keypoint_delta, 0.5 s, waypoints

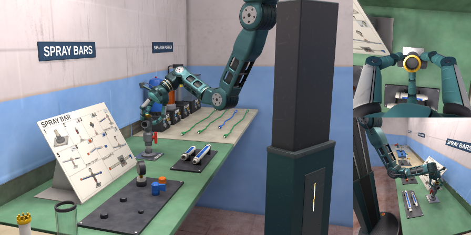R -132 323 1590, -45 89 10, 65 25 72, 46, tips 0 -31 152, 26 15 152, -28 16 153. Base. Camera 504, 0 20 98, 100 1 0

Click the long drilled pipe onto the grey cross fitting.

R512479497487495487512504514t500490500i509505500m493504500 B500500500
